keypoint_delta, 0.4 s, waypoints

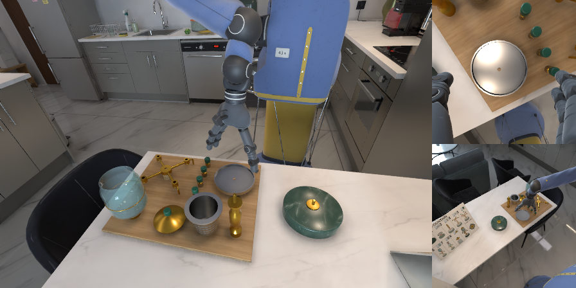R 21 436 536, -8 99 -11, -69 2 72, 152, tips 0 -92 177, 15 90 178, -15 90 178. Base. Camera 1343, -4 59 81, 100 7 0

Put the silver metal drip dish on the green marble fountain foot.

R500533479515506522524498530t500500500i500500500m500500500 B500500500
